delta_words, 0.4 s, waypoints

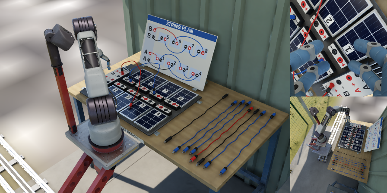R -320 1041 1779, 42 90 -12, -90 40 -15, 43, tips 18 -29 147, 18 30 147, -18 23 146, -18 -22 147. Camera 1267, -3 58 81, 100 6 0

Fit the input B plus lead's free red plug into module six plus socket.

R right 91 up 32 near 67 tipnear 24 ccw 11 tipleft 15 close 1t500500500i500500500m500500500r500500500
